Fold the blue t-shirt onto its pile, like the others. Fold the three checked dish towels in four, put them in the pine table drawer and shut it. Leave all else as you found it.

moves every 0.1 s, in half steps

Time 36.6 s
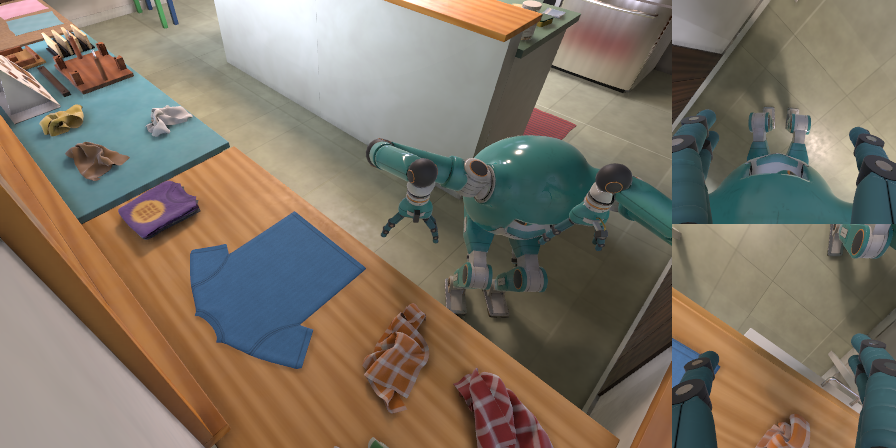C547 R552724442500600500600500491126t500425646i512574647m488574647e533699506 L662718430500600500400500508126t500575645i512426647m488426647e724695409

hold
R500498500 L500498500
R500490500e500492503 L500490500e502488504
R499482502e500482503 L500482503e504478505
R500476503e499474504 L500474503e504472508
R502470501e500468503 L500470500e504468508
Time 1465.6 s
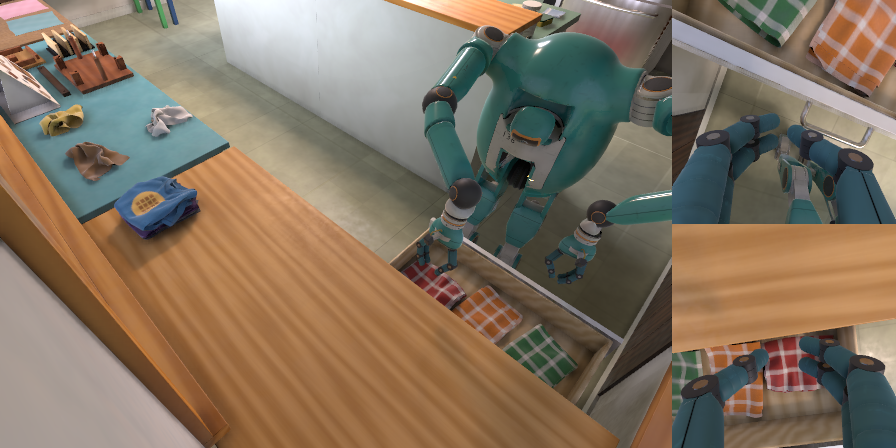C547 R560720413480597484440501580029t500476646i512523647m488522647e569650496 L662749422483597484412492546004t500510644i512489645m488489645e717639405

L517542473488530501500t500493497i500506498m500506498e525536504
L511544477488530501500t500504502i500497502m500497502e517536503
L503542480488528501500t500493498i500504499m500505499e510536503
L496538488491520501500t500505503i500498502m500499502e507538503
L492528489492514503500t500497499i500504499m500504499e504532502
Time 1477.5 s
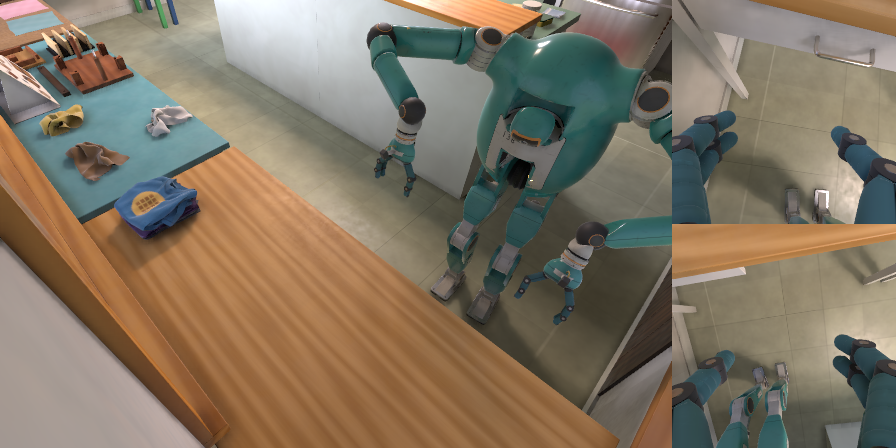C547 R541711487486598487439502579100t500441646i512558647m488558647e534635566 L638744395464587466422493562095t500557646i512444647m488444647e729670412

R484500553i500503500 L502478506
R491500529t500499500i500501500 L500488503502500499500
R497500507502500499500 L500498500502500499500
hold
L500500500
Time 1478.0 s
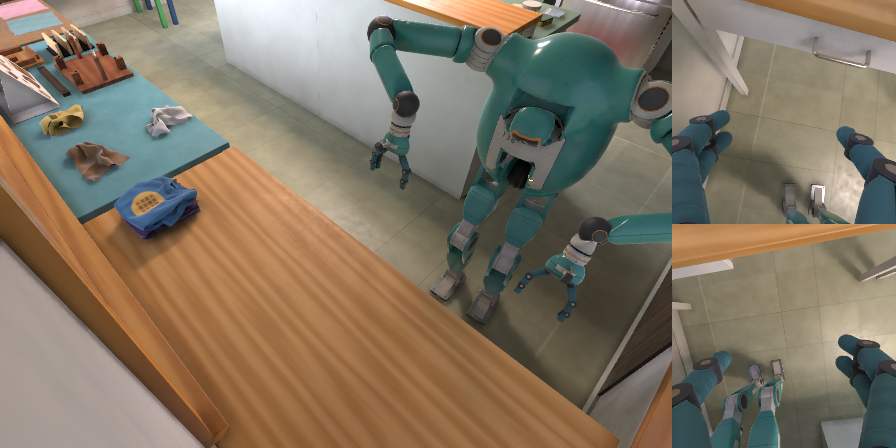C547 R538711495487598488439502579105t500438645i512561647m488560646e534634572 L638741396466588467421492561105t500562646i512439647m488439647e729668411

hold
hold
R500498500
R500494500 L499500498
L499498498
hold
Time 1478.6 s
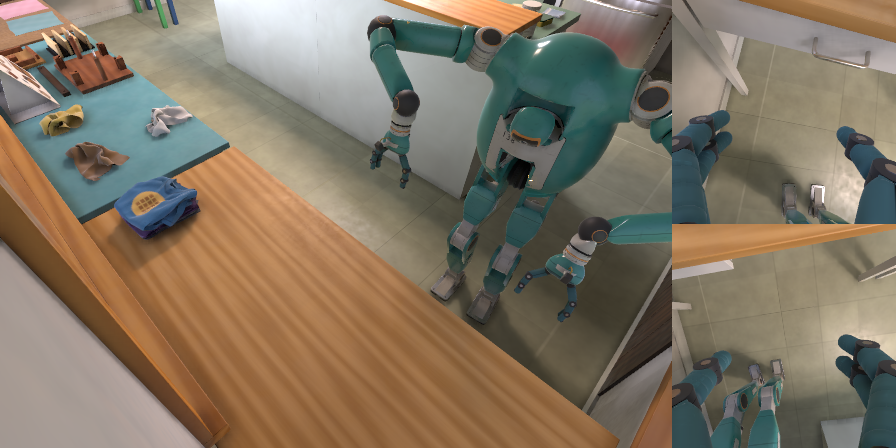C547 R538710495487598488439502579105t500438645i512561647m488560646e535634573 L638740396465588467421492561106t500562646i512439647m488439647e729668411

hold
hold
hold
hold
hold
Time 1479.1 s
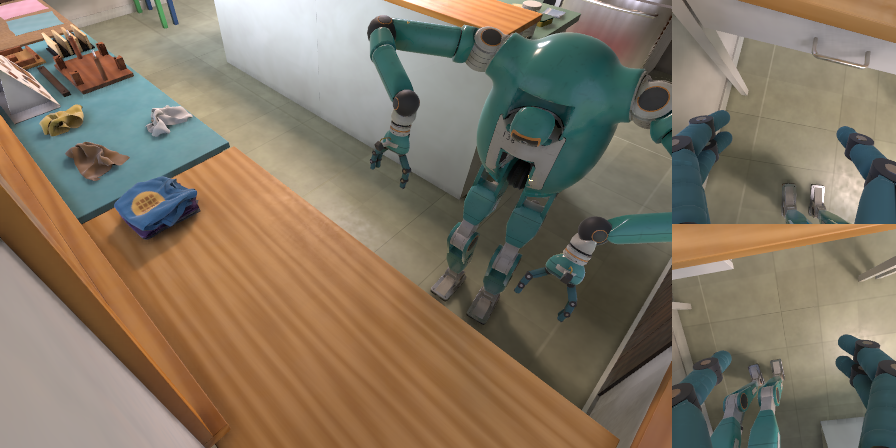C547 R538710495487598488439502579105t500438645i512561647m488560646e535634573 L638740396465588467421492561106t500562646i512439647m488439647e729668411

hold
hold
hold
hold
hold
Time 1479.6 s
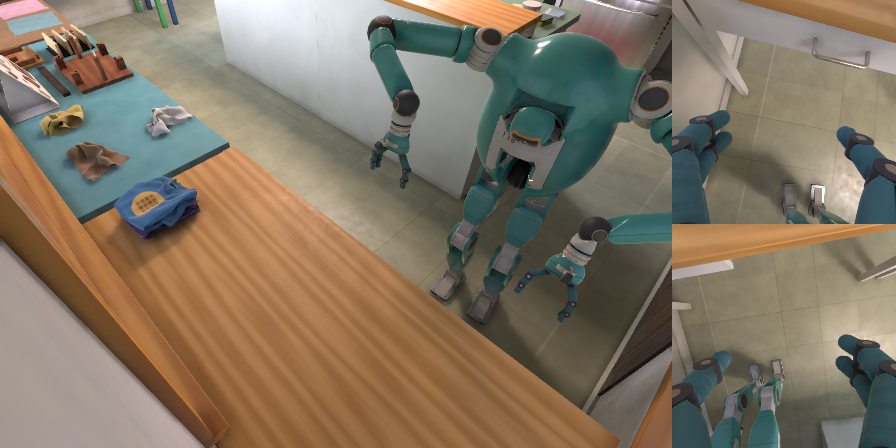C547 R538710495487598488439502579105t500438645i512561647m488560646e535634573 L638740396465588467421492561106t500562646i512439647m488439647e729668411

done
